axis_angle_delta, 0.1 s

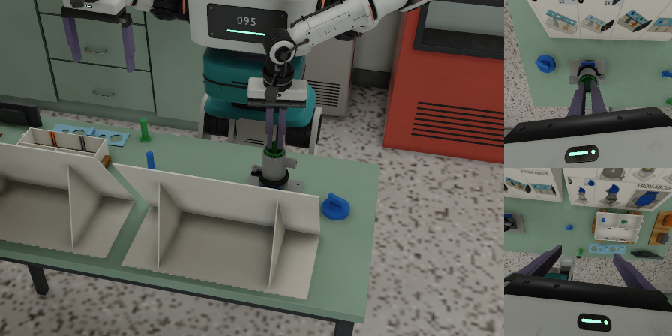R 350 -300 306, 0 0 -100, -7 -100 0, 128. L 383 123 161, 0 0 -100, 16 -99 0, 13. Base. Camera 1534 313 1085, -74 -16 -65, -22 98 1

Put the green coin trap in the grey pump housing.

right position: 0.0 0.0 0.0
left position: 0.0 0.0 -1.0; rotation: -0.95 -0.30 0.09 0.1; gripper: 0.0
base: 0.0 0.0 0.0
